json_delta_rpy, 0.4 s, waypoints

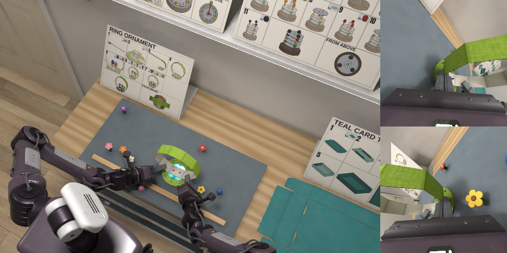R 498 -64 846, 77 50 -40, -1 -61 -79, 1. L 497 53 841, 76 -49 -43, 0 -66 75, 1. Base. Camera -43 -370 2398, 43 23 -87, 46 -89 -1

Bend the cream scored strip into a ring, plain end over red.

{"right": {"position": {"x": -0.2, "y": 4.6, "z": -1.9}, "rotation": {"roll": -3.8, "pitch": 0.3, "yaw": 0.4}, "grip": 0.00}, "left": {"position": {"x": 0.3, "y": -0.4, "z": -0.1}, "rotation": {"roll": -0.1, "pitch": -0.2, "yaw": -0.2}, "grip": 0.00}}
